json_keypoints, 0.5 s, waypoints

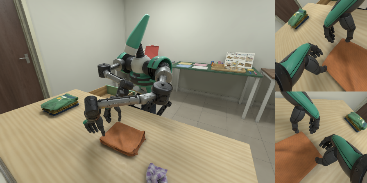R 463 207 845, 2 24 -97, 75 -64 -14, 45, tips 15 17 125, 21 77 126, 4 77 126, -13 77 122, -28 80 110. L 565 249 844, -18 13 -97, 1 99 13, 46, tips 15 -17 124, 21 -77 125, 4 -77 125, -13 -78 122, -27 -80 110. Base. Camera 755 780 1286, -59 -71 -38, -77 64 -1
{"right": {"points": [460.5, 179.2, 962.1, 438.4, 228.4, 850.0, 487.6, 186.4, 840.9], "thumb": [15.0, 16.6, 124.5], "index": [21.2, 76.8, 125.6], "middle": [3.6, 77.0, 125.8], "ring": [-12.7, 77.4, 122.0], "little": [-27.9, 80.1, 109.6]}, "left": {"points": [586.3, 232.8, 961.0, 565.3, 281.2, 848.4, 564.5, 216.3, 839.6], "thumb": [14.7, -16.7, 124.4], "index": [21.0, -77.1, 125.5], "middle": [4.0, -77.3, 125.4], "ring": [-12.8, -78.1, 121.7], "little": [-27.4, -79.9, 109.5]}, "base": [0.0, 0.0, 0.000]}

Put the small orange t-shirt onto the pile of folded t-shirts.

{"right": {"points": [460.4, 177.0, 920.7, 437.0, 225.6, 808.7, 487.3, 184.5, 799.5], "thumb": [15.1, 16.6, 124.5], "index": [21.1, 76.4, 125.6], "middle": [3.6, 76.6, 125.8], "ring": [-12.6, 77.1, 122.0], "little": [-27.8, 79.8, 109.6]}, "left": {"points": [584.9, 234.1, 921.0, 562.4, 282.2, 808.5, 563.3, 216.8, 799.7], "thumb": [14.9, -16.9, 124.4], "index": [21.0, -76.6, 125.5], "middle": [4.0, -76.6, 125.4], "ring": [-12.8, -78.2, 121.7], "little": [-27.3, -79.5, 109.5]}}
